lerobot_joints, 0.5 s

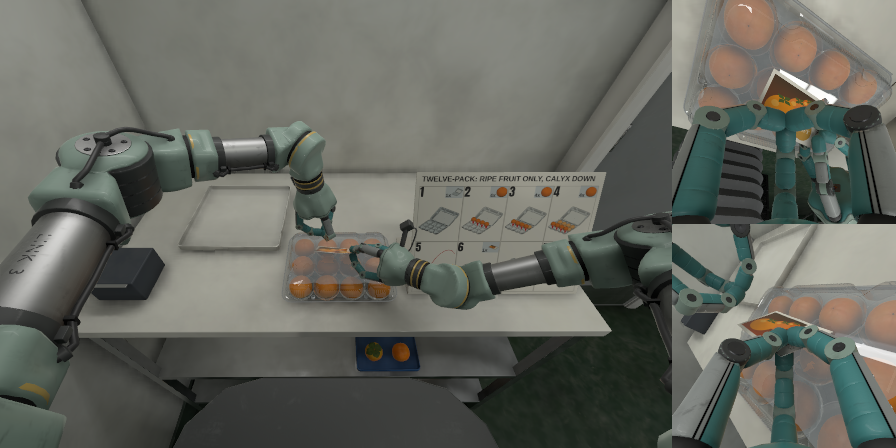R joints 80 40 -126 110 -42 -38 -61, 538 -48 98, 61 74 -30, 10 -45 -89, 1, tips 0 -3 147, 7 7 147, -11 7 145. L joints 92 15 -103 75 -106 84 5, 571 31 123, 0 -14 -99, 87 -49 7, 0, tips 0 9 132, 6 -3 133, -7 -2 133. Torso joints 438. Base. Head 0 45. Camera 109 -1 626, 70 0 -71, 0 -100 0
{"right_j1.pos": 80.2, "right_j2.pos": 39.8, "right_j3.pos": -126.2, "right_j4.pos": 109.9, "right_j5.pos": -42.1, "right_j6.pos": -38.1, "right_j7.pos": -61.2, "right_grip.pos": 1, "right_thumb_x.pos": 0.0, "right_thumb_y.pos": -3.0, "right_thumb_z.pos": 147.0, "right_index_x.pos": 6.6, "right_index_y.pos": 6.6, "right_index_z.pos": 147.3, "right_middle_x.pos": -10.9, "right_middle_y.pos": 6.7, "right_middle_z.pos": 144.6, "left_j1.pos": 91.5, "left_j2.pos": 15.2, "left_j3.pos": -103.3, "left_j4.pos": 75.3, "left_j5.pos": -105.6, "left_j6.pos": 84.1, "left_j7.pos": 4.7, "left_grip.pos": 0, "left_thumb_x.pos": 0.0, "left_thumb_y.pos": 8.9, "left_thumb_z.pos": 132.1, "left_index_x.pos": 5.9, "left_index_y.pos": -2.6, "left_index_z.pos": 132.8, "left_middle_x.pos": -7.1, "left_middle_y.pos": -2.2, "left_middle_z.pos": 133.1, "t1.pos": 438.1, "forward.pos": 0.0, "left.pos": 0.0, "turn_left.pos": 0.0, "pan.pos": 0.0, "tilt.pos": 45.0}

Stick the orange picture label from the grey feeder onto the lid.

{"right_j1.pos": 80.7, "right_j2.pos": 39.9, "right_j3.pos": -126.4, "right_j4.pos": 109.6, "right_j5.pos": -42.6, "right_j6.pos": -36.0, "right_j7.pos": -60.6, "right_grip.pos": 0, "right_thumb_x.pos": 0.0, "right_thumb_y.pos": 1.8, "right_thumb_z.pos": 144.6, "right_index_x.pos": 1.2, "right_index_y.pos": 0.2, "right_index_z.pos": 143.9, "right_middle_x.pos": -10.0, "right_middle_y.pos": 6.5, "right_middle_z.pos": 144.4, "left_j1.pos": 90.8, "left_j2.pos": 15.0, "left_j3.pos": -103.4, "left_j4.pos": 75.4, "left_j5.pos": -105.8, "left_j6.pos": 83.5, "left_j7.pos": 4.9, "left_grip.pos": 0, "left_thumb_x.pos": 0.0, "left_thumb_y.pos": 6.8, "left_thumb_z.pos": 131.0, "left_index_x.pos": 2.7, "left_index_y.pos": -0.9, "left_index_z.pos": 130.4, "left_middle_x.pos": -4.0, "left_middle_y.pos": -0.2, "left_middle_z.pos": 130.5, "t1.pos": 438.1, "forward.pos": 0.0, "left.pos": 0.0, "turn_left.pos": 0.0, "pan.pos": 0.0, "tilt.pos": 45.0}
